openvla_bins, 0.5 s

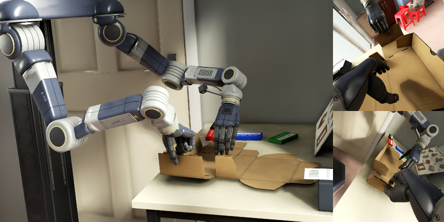R 30 145 1282, 10 96 27, 45 -29 85, 0, tips 21 51 121, 18 65 119, 6 44 75, -10 40 66, -22 39 60. L 178 115 1466, -2 97 24, 29 -23 93, 73, tips 15 -3 124, 21 -91 126, 4 -91 125, -12 -93 122, -27 -92 108. Base. Camera 498, -7 -97 -21

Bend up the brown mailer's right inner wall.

150 82 147 125 131 131 113 124 88 131 126 149 132 128 127 128 129 128 128 129 128 128 108 78 174 119 95 114 198 128 128 128 128 128 128 128 128 128 128 128 128 128 128 128 128 128 128
